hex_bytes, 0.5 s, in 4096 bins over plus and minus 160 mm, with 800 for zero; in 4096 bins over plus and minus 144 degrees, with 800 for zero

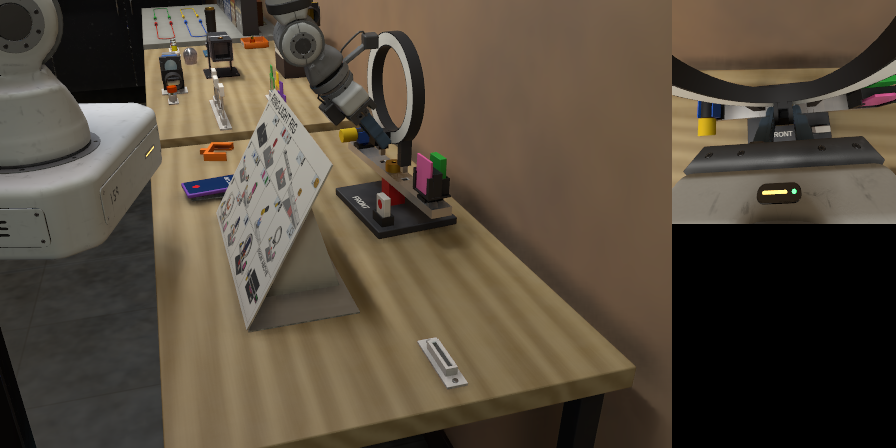R 66 363 1075, 57 79 21, 34 0 -94, 24. Base. Camera 1220, -1 44 90, 100 2 0

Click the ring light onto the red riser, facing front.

7D081A84C8047FC7F9FFF800800800
